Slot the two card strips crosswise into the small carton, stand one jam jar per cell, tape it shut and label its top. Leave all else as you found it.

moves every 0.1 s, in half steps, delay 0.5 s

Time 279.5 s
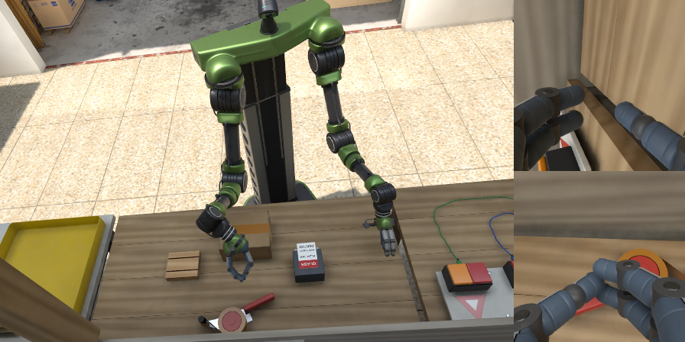C550 R447814388512568428401500483000t500495644i512504646m488503646e435817501 L587852424503542409498591542024t500521645i512480647m488480647e554816548

B449457498
B448456498
B447456498
B449456498
B452459499
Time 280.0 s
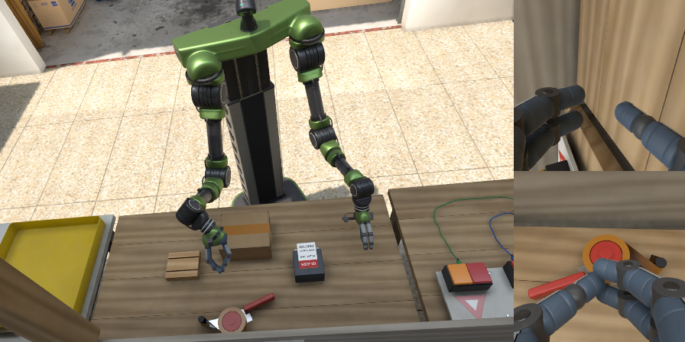C550 R425814398512568428401500484000t500495644i512504646m488504646e413817511 L565852433503542409499591542024t500521645i512480647m488480647e533816558

B456463499
B461467499
B468473499
B476479499
B483486499
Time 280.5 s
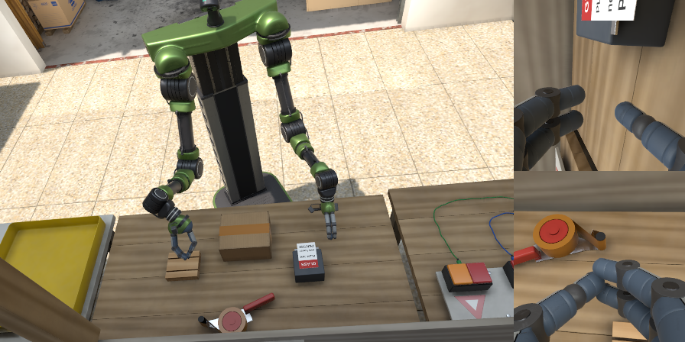C550 R391814413512568428401500484000t500495644i512504646m488503646e380817525 L531852447502542409499591542024t500521645i512480647m488480647e500816571

B492493499
hold
hold
hold
hold
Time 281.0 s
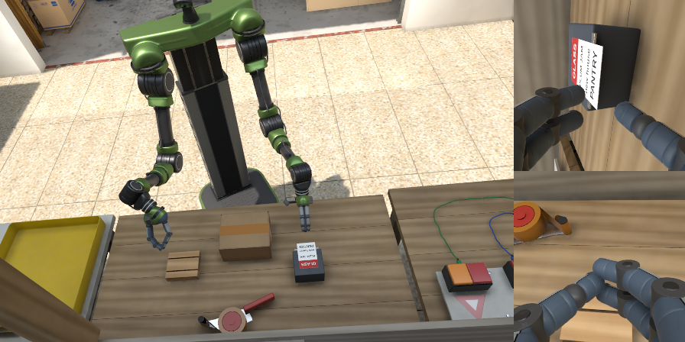C550 R367814424512568428401501485000t500495644i512504646m488503646e357817536 L507851457502542409499591542024t500521645i512480647m488480647e477816581

hold
L501506486
L507518465500498500500
Ri500498500 L511524451500496500500
L511526447
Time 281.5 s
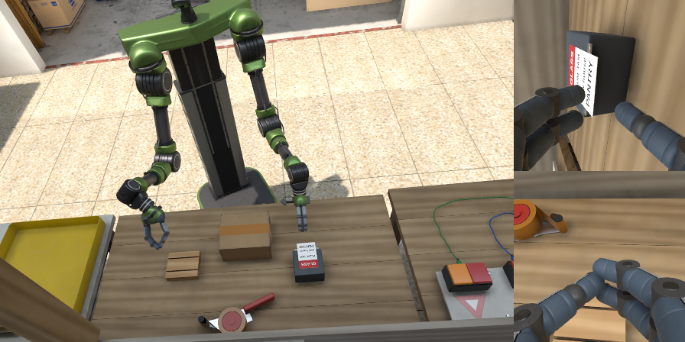C550 R365814424511568428401500485000t500495644i512504646m488503646e354817537 L506852457502542409499591542024t500521645i512480647m488480647e475816582

R502498502 L509518451
Ri500499499 L506510455
L502504458
L502502462
L501500474
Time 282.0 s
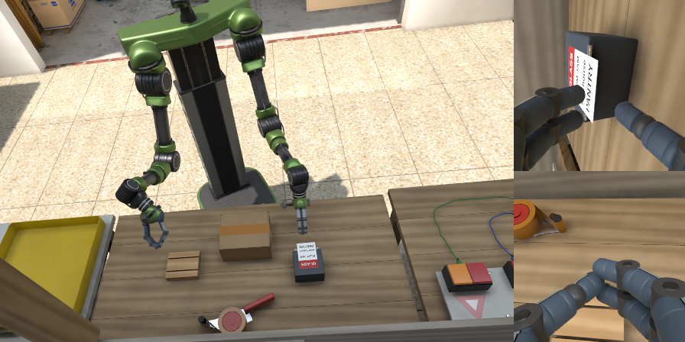C550 R364814425511568428401500485000t500495644i512504646m488503646e354817537 L506854454502542409499591542024t500521645i512480647m488480647e476814578

hold
hold
Lt500496500i500504500m500505500
Lt500495500i500505500m500506500
Lt500495500i500505500m500506500
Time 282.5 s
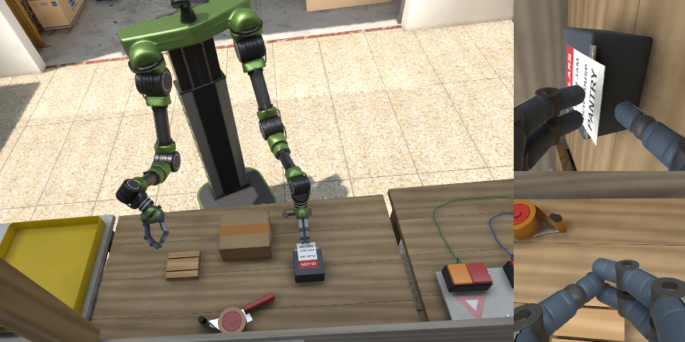C550 R365814425511568428401500485000t500495644i512503646m488503646e354817537 L507857444503542409498591542024t500521645i512480647m488480647e478808569

Lt500495500i500505500m500506500
Lt500495500i500505500m500506500
Lt500495500i500505500m500506500
Lt500495500i500505500m500506500
Lt500495500i500505500m500506499
